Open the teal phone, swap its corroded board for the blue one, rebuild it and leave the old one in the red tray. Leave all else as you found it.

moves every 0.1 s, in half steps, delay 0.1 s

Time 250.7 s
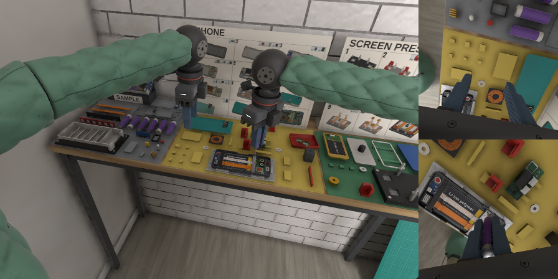C538 R536607383500600500583500556013e644555316 L489600399500600500521500598051e420544292

R500504497500610500500e484496498
R500504497500612500500e481492498
R500504497500610500500
R501504498500612500500e481492498
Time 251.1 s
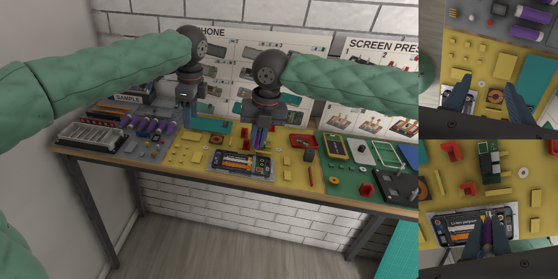C538 R536607383500600500598500478013e644550315 L489600399500600500521500598051e420544292

R501504498500612500500
R500504497502612501500e484488495
R500504497502612501500
R501504498502614501500e478486496
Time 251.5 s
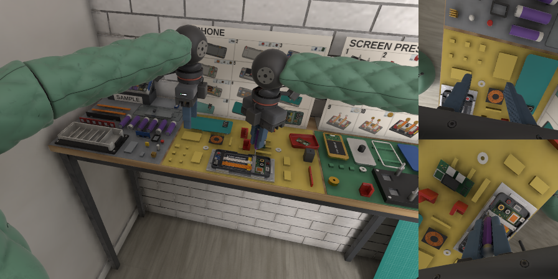C538 R536607383500600500551500414013e643545313 L489600399500600500521500598051e420544292

R501504498500610500500
R501502498500576500500
R501500498502534501500
R502494497
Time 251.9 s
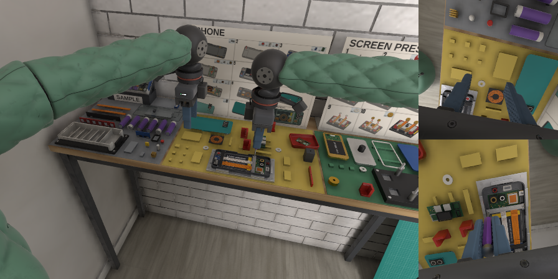C538 R536607383500600500480500402013e641540312 L489600399500600500521500598051e420544292

R502490497502498501500
R501488496500462500500e485516506
R501490496500416500500e489530512
R501494498500392500500e492542514
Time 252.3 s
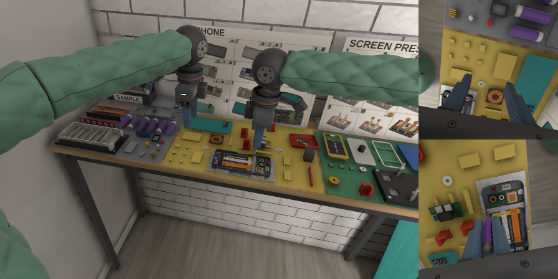C538 R536606383500600501487501401013e642540312 L489600399500600500521500598051e419544292

R504498498500388500500
R502498497500386500500e490540513
R502496497500390500500
R501496496500390500500e486538512
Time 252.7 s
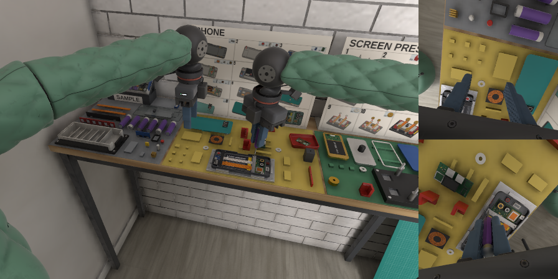C538 R536606383499600500564501423013e644545313 L489600399500600500521500598051e419544292

R500498497500390500500
R501496498500390500500e486534509
R501496498500392500500
R502494497501390498500e484530508
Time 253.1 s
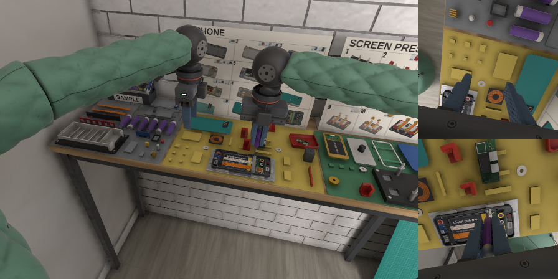C538 R536606383499600500600501494013e644551315 L489600399500600500521500598051e419544292

R502496497500392500500
R502496497500394500500e482514504
R501498498500392500500e482508501
R500494497500396500500
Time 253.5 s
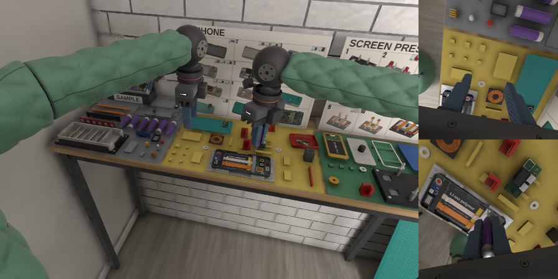C538 R536606383500600499572501569013e645554316 L489600399500600500521500598051e419544292

R502498497500394500500e484528508
R501496498502390501500
R501494498502390501500e482524507
R502498497500392500500
